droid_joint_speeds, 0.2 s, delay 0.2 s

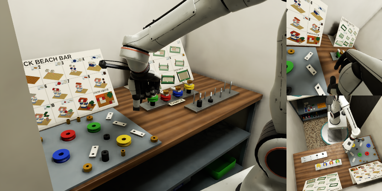R joints -28 2 119 -61 59 77, 554 131 928, 0 0 -100, 79 -61 1, 15, tips 25 41 154, 24 93 156, 9 61 105, -15 57 94, -31 56 84. Torso joints 427. Base. Camera -155 471 1330, 81 -41 -41, -45 -89 -1

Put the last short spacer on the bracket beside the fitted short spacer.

[-0.40, 0.30, -0.23, -0.03, 0.08, 0.18, 0.89, 0.000, 0.000, 0.000, 0.000, 0.000, 0.000, 0.000, 0.000, 0.000, 0.000, 0.000, 0.000, 0.000, 0.000, 0.000, 0.000, 0.000, 0.000, 0.00]
